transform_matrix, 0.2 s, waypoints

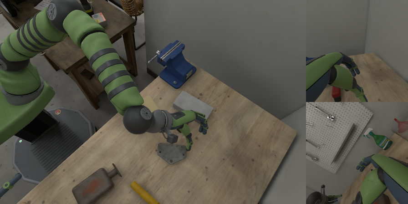R 601 19 224, 31 95 -2, 95 -31 -2, 118, tips 15 -28 141, 23 110 144, 6 110 144. L 826 484 148, 54 7 -84, -2 -100 -10, 64, tips 15 -2 145, 23 -81 144, 6 -81 144. Camera 839 259 748, -32 34 -88, 73 68 0
right matrix: 0.025 0.950 0.310 0.601 0.009 -0.310 0.951 0.019 1.000 -0.021 -0.016 0.224; gripper: 0.118; thumb: 0.015 -0.028 0.141; index: 0.023 0.110 0.144; middle: 0.006 0.110 0.144
left matrix: 0.841 -0.015 0.541 0.826 -0.064 -0.995 0.072 0.484 0.537 -0.096 -0.838 0.148; gripper: 0.064; thumb: 0.015 -0.002 0.145; index: 0.023 -0.081 0.144; middle: 0.006 -0.081 0.144

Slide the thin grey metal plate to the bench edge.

right matrix: 0.024 0.951 0.309 0.601 0.008 -0.309 0.951 0.019 1.000 -0.020 -0.015 0.224
left matrix: 0.904 -0.054 0.424 0.830 -0.066 -0.998 0.015 0.456 0.422 -0.042 -0.906 0.092; thumb: 0.015 0.000 0.144
